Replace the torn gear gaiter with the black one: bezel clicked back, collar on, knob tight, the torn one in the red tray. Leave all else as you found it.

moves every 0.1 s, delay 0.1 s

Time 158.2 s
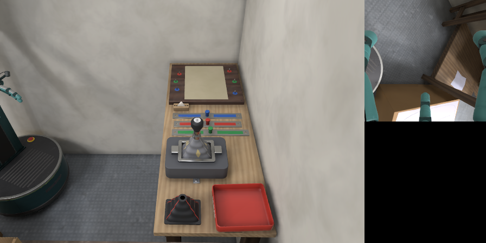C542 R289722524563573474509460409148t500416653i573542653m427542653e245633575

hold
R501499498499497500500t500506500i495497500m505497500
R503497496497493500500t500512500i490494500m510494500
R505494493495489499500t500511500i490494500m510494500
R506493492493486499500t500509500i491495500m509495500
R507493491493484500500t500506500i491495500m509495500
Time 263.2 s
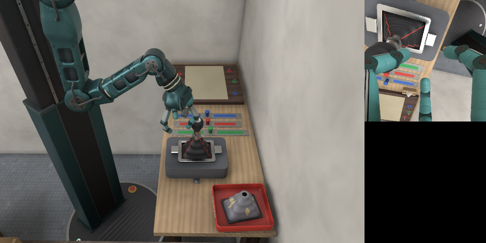C542 R493671432500600500404500526061t500465651i535520653m464521652e416641434

R523500479t500494501
R532500489t500499501i499500500
R534499506500498500500t500500501m501500500
R530496520499495500500t500509498i488493497m511494498
R519495521499495500500t500502500i497499500m502499500
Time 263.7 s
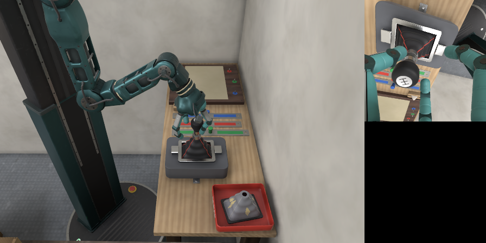C542 R507671428500600500403499523065t500460653i535520653m464521652e432641434

R507497510t500507498i492495498m508496498
R501500501t500497501i504502501m498501501
Rt500499501i501501501
Rt500503501i498499501m502499501
R500500500t500504500
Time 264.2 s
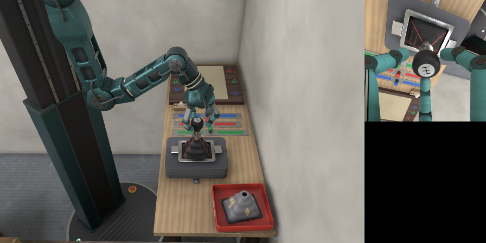C542 R510670432500600500402500520056t500463652i531518652m468518652e434641434

Rt500505500i496498500
Rt500505500i496498500m504498500
Rt500505500i496498500m504498500
Rt500505500i496498500
Rt500505500i501500500m504498500
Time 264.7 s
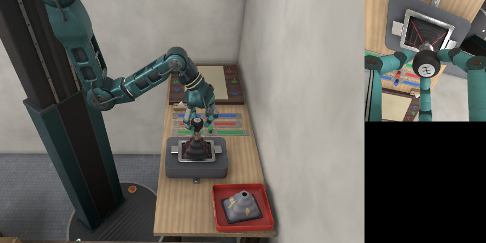C542 R510670432500600500402500520042t500472652i525515653m474515652e434641434

Rt500505500i501500500m499500500
Rt500506497i490494496m509495497
Rt500516492i477487489m522488489
Rt500520490i473484485m527484485
Ri474485486m526485486
hold
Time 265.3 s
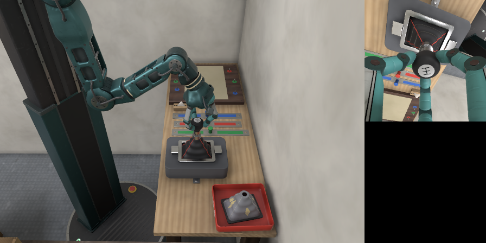C542 R510670432499600500402500520036t500476651i523513652m476514652e434641434

Rt500520490i474485485m526485485
Ri473485485m527484485
Rt500521490i473484484m528484484
Ri472484483
R500499500500507499500t500522489i471484483m529483483
R500499500500519499500i470483482m530483482
R500499500500526500500t500523488
R500499501500527500500t500526486i467481478m533480478
R500499501500525500500t500527485i466481477m534480477
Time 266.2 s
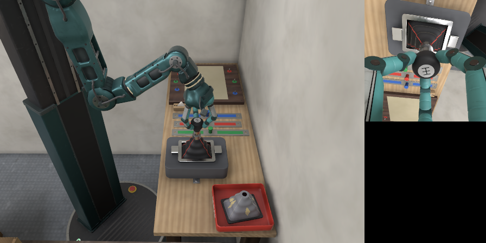C542 R510670432500600500412500547036t500476651i523513652m476514652e436640435

R500499501500520500500i466481477m534480477
R500499501500517500500i466481477m534480477
R500499501500516500500
R500499501500517500500
R500499502500518500500
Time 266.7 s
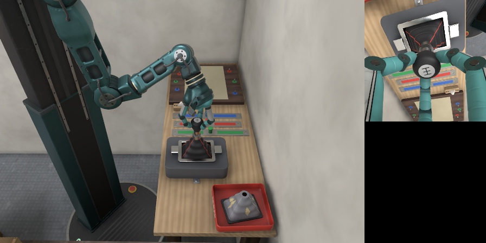C542 R510670431500600500432500574035t500477651i523513652m476514651e440640436

R500499501500515500500
R500500501500498500500
Rt500525487i465481477m534480477
hold
hold
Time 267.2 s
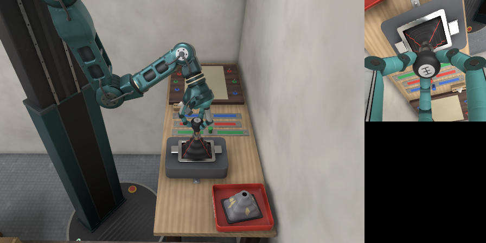C542 R510670431500600500437500578035t500477651i523513652m476514651e440640436

Ri465481477m534480477
Rt500521490i471484483m529483483
Rt500508497i488494495m512493495
Rt500499500i500500501m500500501
Rt500499500i501500500m499500500
Rt500499500i501501500m499501500
Rt500499499i501501499m499501499
Rt500495500i504502500m496502500
Rt500489501i507504500m493504501
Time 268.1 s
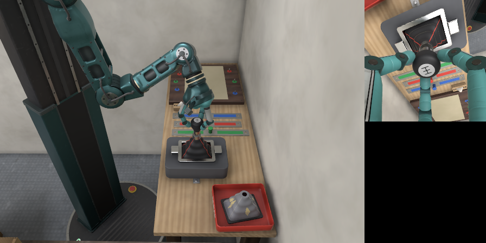C542 R510670432500600500438500578043t500472651i526515652m473515652e440640437

Rt500490501m494503501
hold
hold
hold
hold
R499489502500499498500t500495500i505503500m495503500
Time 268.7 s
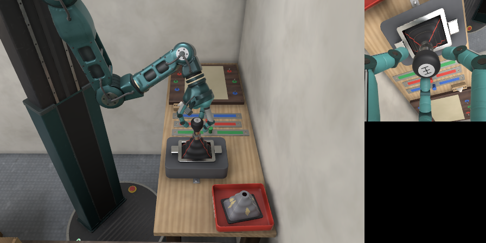C542 R510670432500600500438500578058t500463652i533519652m468519653e440640437

R498479506500496497500t500489500i509505500m490506500
R496479516500493494500m491505500
R494484527500490491500
R492490534501488490500
R491494537502488489500
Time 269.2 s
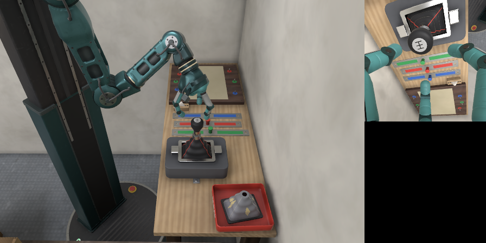C542 R508661443513599501427508568079t500452652i541524652m459524653e435641437

R491497538502488489500
R492498537503487489500
R493499535503487489500
R493500534504488490500
R493501530504490492500
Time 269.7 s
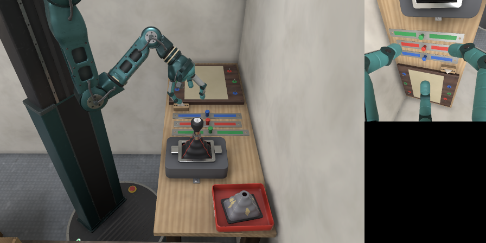C542 R504659463532594511417522550079t500452652i541524652m458524652e423641433

R494501525503492493500
R496501518502494495500
R497501513502496497500
R499500507502497498500
R500500502501499499500
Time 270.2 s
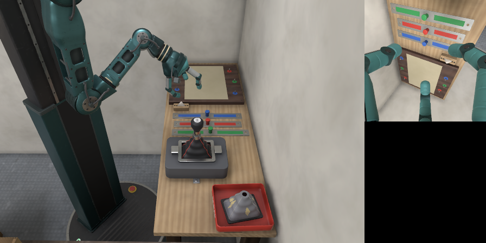C542 R501660472538591518414527543079t500452652i541524652m458524652e420641430

hold
hold
hold
hold
hold
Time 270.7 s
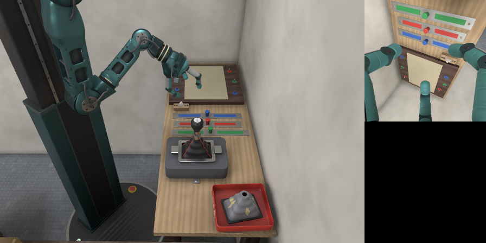C542 R502660472538590519414528543079t500452652i541524652m458524652e420641430

hold
hold
hold
hold
hold
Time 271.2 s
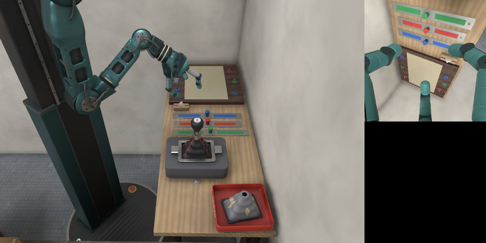C542 R502660472538590519414528543079t500452652i541524652m458524652e420641430

done
